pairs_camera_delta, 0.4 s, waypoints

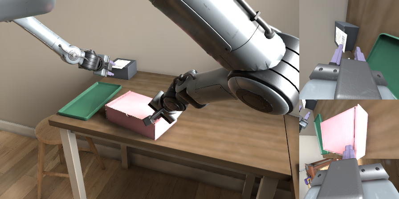R 23 55 911, -27 31 91, 75 66 0, 0. L -190 -152 1296, 32 5 95, -17 98 0, 40. Base. Camera 1289, -1 -88 -48

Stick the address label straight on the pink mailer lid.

R: position x=-1 y=+1 z=+0 rotation rx=+0.2 ry=-0.3 rz=-0.4 | L: position x=+9 y=-15 z=+28 | base forward=+0 left=+0 turn_left=+0.0
